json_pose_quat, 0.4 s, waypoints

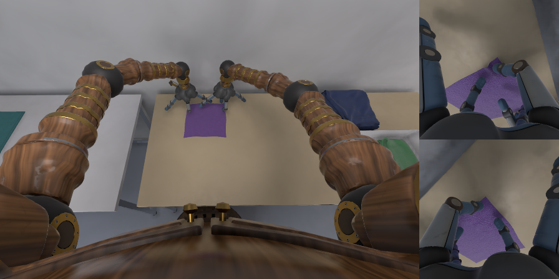R 815 -109 830, 0 2 -100, -99 -15 0, 43, tips 0 -31 178, 145 0 158, 0 31 178, -145 0 158. L 808 112 829, -1 -2 -100, 99 16 -2, 30, tips 0 25 179, 141 0 162, 0 -25 178, -146 0 158. Base. Camera 105 -2 1703, 46 -1 -89, -3 -100 0
{"right": {"position": [0.815, -0.109, 0.830], "rotation": [0.010, -0.757, 0.654, 0.008], "gripper": 0.043, "thumb": [0.000, -0.031, 0.178], "index": [0.145, 0.000, 0.158], "middle": [0.000, 0.031, 0.178], "ring": [-0.145, 0.000, 0.158]}, "left": {"position": [0.808, 0.112, 0.829], "rotation": [0.001, 0.648, 0.762, -0.011], "gripper": 0.030, "thumb": [0.000, 0.025, 0.179], "index": [0.141, 0.000, 0.162], "middle": [0.000, -0.025, 0.178], "ring": [-0.146, 0.000, 0.158]}, "base": [0.000, 0.000, 0.000]}

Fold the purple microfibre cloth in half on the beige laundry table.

{"right": {"position": [0.812, -0.109, 0.826], "gripper": 0.036, "thumb": [0.000, -0.031, 0.179], "index": [0.146, 0.000, 0.157], "middle": [0.000, 0.031, 0.179], "ring": [-0.146, 0.000, 0.157]}, "left": {"position": [0.811, 0.112, 0.825], "gripper": 0.042, "thumb": [0.000, 0.031, 0.179], "index": [0.144, 0.000, 0.159], "middle": [0.000, -0.031, 0.178]}}
